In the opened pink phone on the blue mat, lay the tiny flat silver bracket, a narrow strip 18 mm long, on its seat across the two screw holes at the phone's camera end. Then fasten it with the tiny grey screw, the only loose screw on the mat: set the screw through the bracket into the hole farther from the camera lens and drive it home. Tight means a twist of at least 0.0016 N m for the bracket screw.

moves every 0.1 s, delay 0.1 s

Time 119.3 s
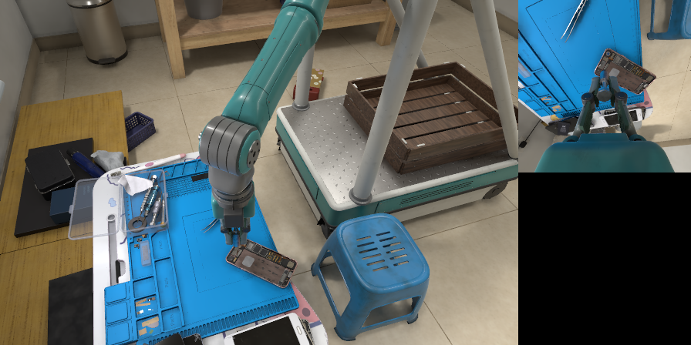C546 R490648350500600500599500515014

R500498501500441500500
R500498501500441500500
R500498500500442500500
R500498500500442500500
R501498500500441500500
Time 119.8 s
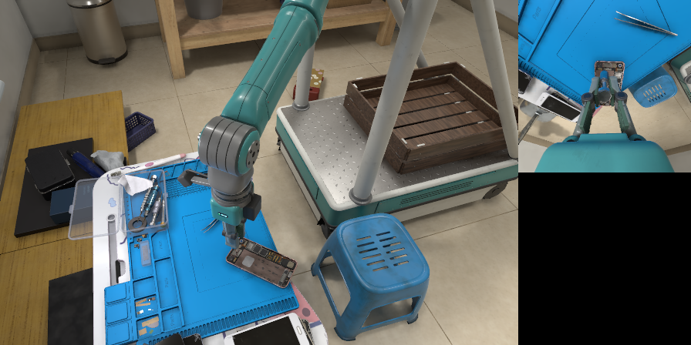C546 R490648350500600500531500595014

R501498501500441500500
R501498500500441500500
R500498500500441500500
R501498500500441500500
R501498501500442500500
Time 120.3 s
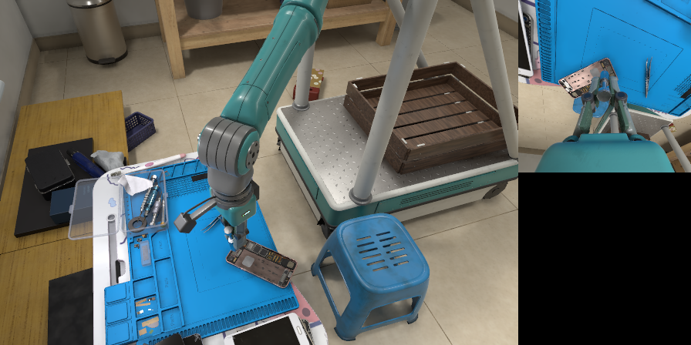C546 R490648349500600500429500570014

R501498501500442500500
R501498501500441500500
R501498501500441500500
R501498501500441500500
R501498501500441500500
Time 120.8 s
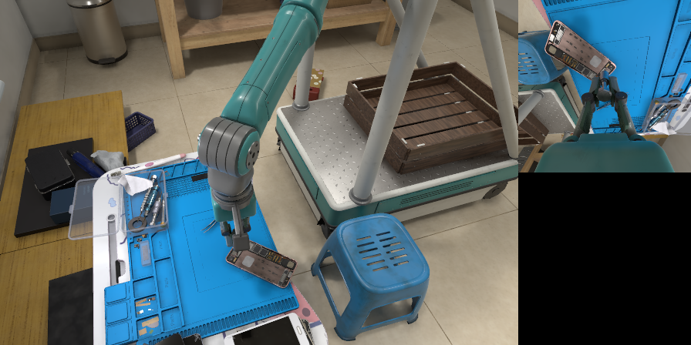C546 R490648350500600500405500468014

R501498501500441500500
R500498501500442500500
R500498501499442500500
R500498501499441500500
R500499502500441500500
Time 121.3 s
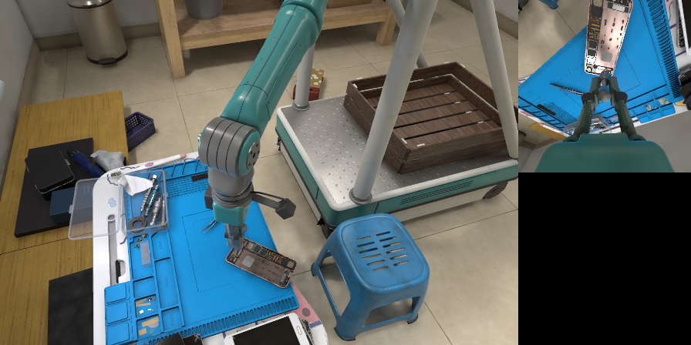C546 R490647350500600500486500401014

R500498502500441500500
R500498501500445500500
R501499501500466500500
R501500501500488500500
R501500501
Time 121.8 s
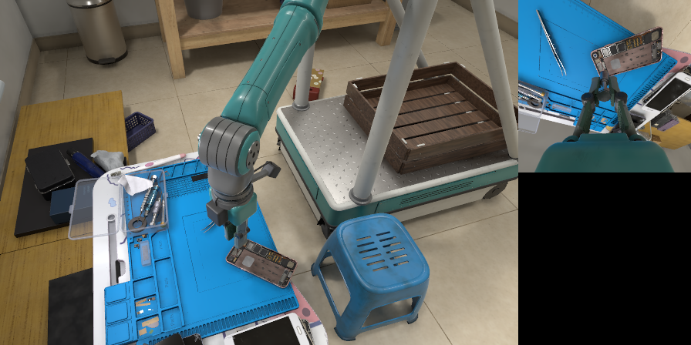C546 R490648350500600500573500432014

R500500501
hold
hold
hold
R501500501499523500500
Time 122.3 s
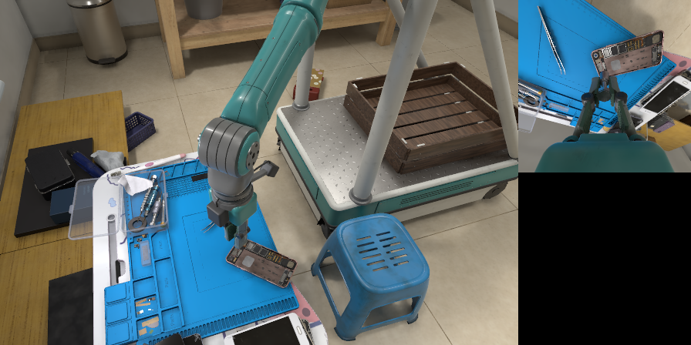C546 R490648350500600501574500433014

R501500501499546500500
R501500501500554500500
R501500500500555500500
R501500500500556500500
R501500501500556500500
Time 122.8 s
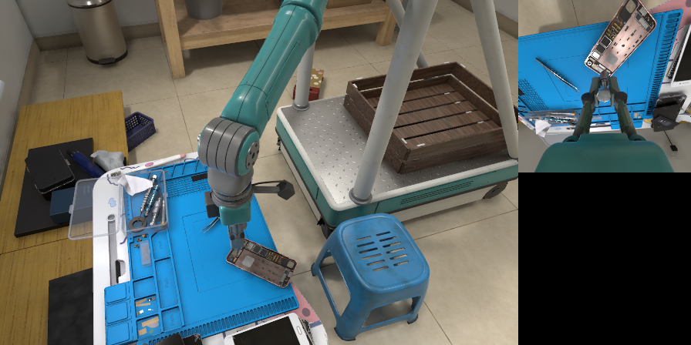C546 R490648350500600500510500400014

R501499501500555500500
R501499501500554500500
R501499501500554500500
R501499501500555500500
R501499501500555500500
